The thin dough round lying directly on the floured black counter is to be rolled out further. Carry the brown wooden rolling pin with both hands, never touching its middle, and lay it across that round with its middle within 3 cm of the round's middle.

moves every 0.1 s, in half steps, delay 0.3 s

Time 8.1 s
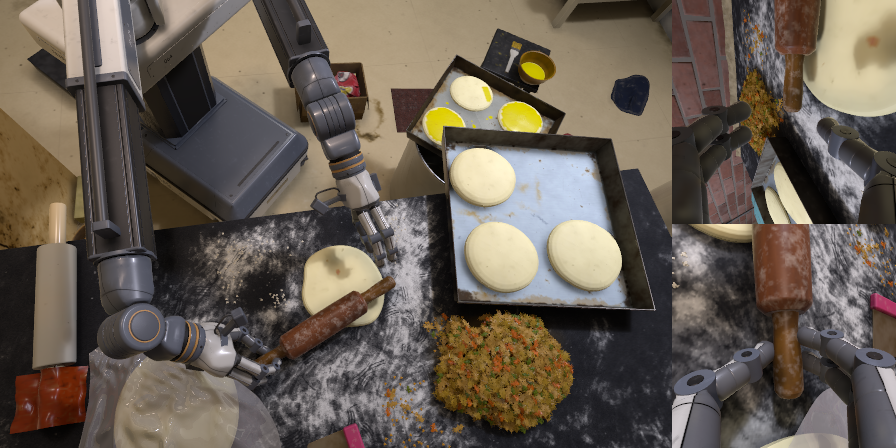C569 R487689259570571489541449424016t500485643i512518646m488519646e438646290 L534671304539554426481584551055t500537646i512465647m488465647e500639373

L516526466498502501500
L510518476t500495500i500505500m500505500
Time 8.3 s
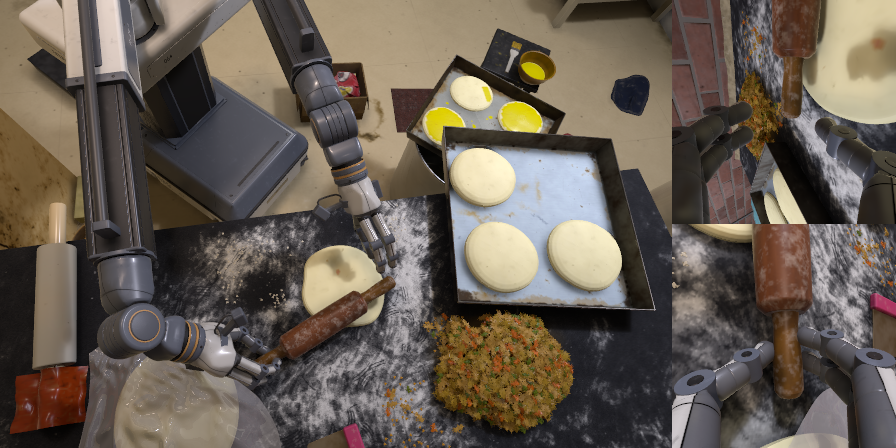C569 R487689259570571489541449424016t500485643i512518646m488519646e438646290 L535675301538554425481584551051t500534645i512467647m488467647e503641370

L506508490t500495500i500505500m500505500
L503504496t500495500i500505500m500505500
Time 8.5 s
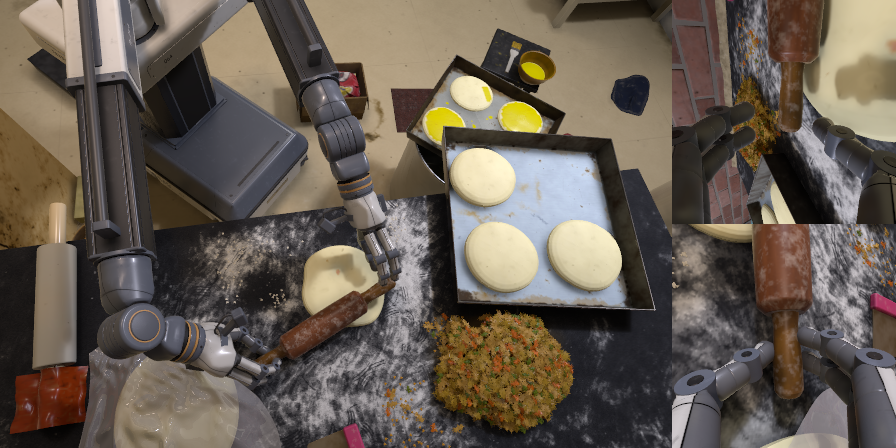C569 R487689259570571489541449424016t500485643i512518646m488519646e438646290 L537678296536555424481584551047t500532645i512468646m488468646e506644366

L502504499t500495500i500505500m500505500
L500504500t500495500i500505500m500505500
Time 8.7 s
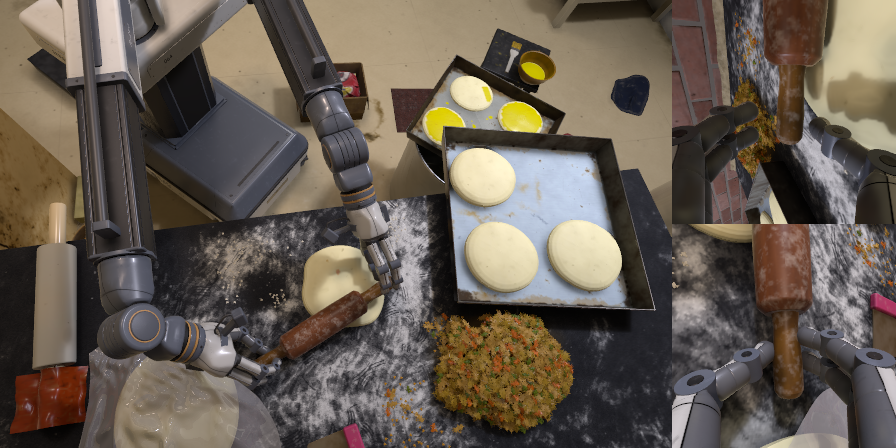C569 R487689259570571489541449424016t500485643i512518646m488519646e438646290 L539681293536554424481584551041t500529645i512471647m488471647e507647363

L501504502t500495500i500505500m500505500
L501504502t500495500i500505500m500505500
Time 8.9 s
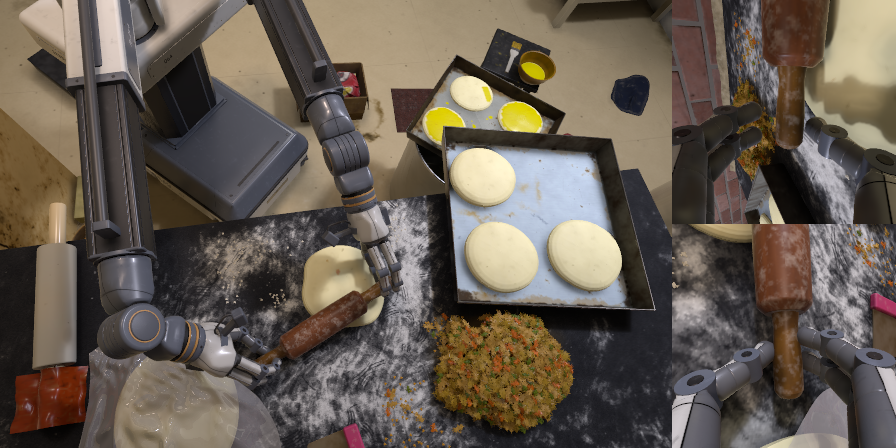C569 R487689259570571489541449424016t500485643i512518646m488519646e438646290 L539682293536554424481584551035t500526645i512474646m488474646e507647363

L502504499t500495500i500505500m500505500
Rt500519491i500480492m500480493 L502502499t500501500i500505500m500505500
